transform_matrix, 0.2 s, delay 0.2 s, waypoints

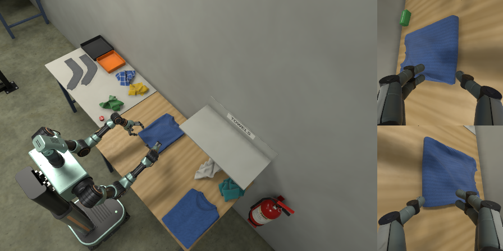R 631 -105 121, 48 44 -76, 85 -1 53, 60, tips 0 -39 145, 12 38 147, -12 38 147. L 633 87 122, 47 -44 -76, -85 1 -53, 60, tips 0 39 145, 12 -38 146, -12 -38 147. Base. Camera 86 -769 1944, 41 30 -86, 71 -70 10
right matrix: -0.224 0.850 0.478 0.631 0.899 -0.010 0.438 -0.105 0.377 0.527 -0.762 0.121; gripper: 0.060; thumb: 0.000 -0.039 0.145; index: 0.012 0.038 0.147; middle: -0.012 0.038 0.147
left matrix: -0.238 -0.848 0.474 0.633 -0.899 0.007 -0.439 0.087 0.369 -0.530 -0.764 0.122; gripper: 0.060; thumb: 0.000 0.039 0.145; index: 0.012 -0.038 0.146; middle: -0.012 -0.038 0.147
base: 0.000 0.000 0.000

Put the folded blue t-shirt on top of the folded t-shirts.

right matrix: -0.202 0.874 0.443 0.633 0.904 -0.008 0.428 -0.104 0.378 0.486 -0.788 0.113; gripper: 0.051; thumb: 0.000 -0.034 0.145; index: 0.012 0.033 0.147; middle: -0.012 0.033 0.147
left matrix: -0.217 -0.871 0.441 0.634 -0.902 0.007 -0.431 0.087 0.372 -0.492 -0.787 0.113; gripper: 0.051; thumb: 0.000 0.034 0.145; index: 0.012 -0.033 0.146; middle: -0.012 -0.033 0.147
